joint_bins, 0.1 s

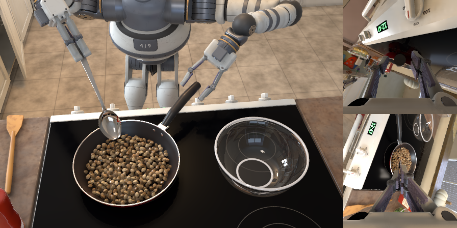R joints 159 36 72 78 -48 -67 92, 506 -100 236, 44 53 -73, 60 43 67, 2. L joints 142 78 78 124 -75 -48 27, 443 195 84, 57 -58 -58, 47 81 -34, 56. Torso joints 396. Camera 1236 186 781, -70 -5 -71, -8 100 0

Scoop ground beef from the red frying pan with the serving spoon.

126 129 129 131 125 131 129 0 128 128 128 128 128 128 128 34 128
